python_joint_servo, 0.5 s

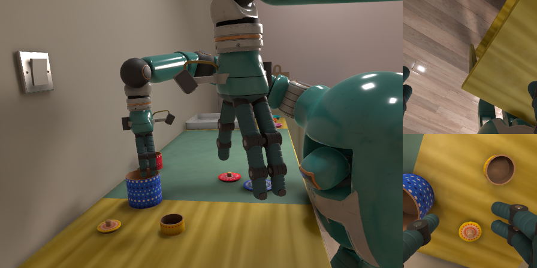R joints 128 58 -96 83 116 -85 -42, 552 -157 1028, -1 3 -100, 0 100 3, 58, tips 0 -44 146, 12 32 147, -12 32 147. L joints 143 77 -97 100 -58 97 -39, 452 229 1136, 0 0 -100, 0 -100 0, 126, tips 0 75 145, 12 -74 147, -12 -74 147. Torso joints 431. Base. Camera 602 588 1268, -25 -94 -22, -96 27 -6
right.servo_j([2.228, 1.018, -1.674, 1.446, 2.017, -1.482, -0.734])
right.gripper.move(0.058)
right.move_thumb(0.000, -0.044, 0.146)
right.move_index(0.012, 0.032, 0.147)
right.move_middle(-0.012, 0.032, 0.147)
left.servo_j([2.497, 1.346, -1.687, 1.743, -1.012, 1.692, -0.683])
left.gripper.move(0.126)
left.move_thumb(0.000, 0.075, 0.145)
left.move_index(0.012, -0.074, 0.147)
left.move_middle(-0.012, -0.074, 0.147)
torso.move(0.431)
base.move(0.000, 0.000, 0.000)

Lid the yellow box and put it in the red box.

right.servo_j([2.072, 0.731, -1.680, 0.860, 1.996, -1.468, -1.047])
right.gripper.move(0.024)
right.move_thumb(0.000, -0.022, 0.146)
right.move_index(0.012, 0.017, 0.147)
right.move_middle(-0.012, 0.017, 0.147)
left.servo_j([2.502, 1.347, -1.684, 1.742, -1.010, 1.697, -0.681])
torso.move(0.430)
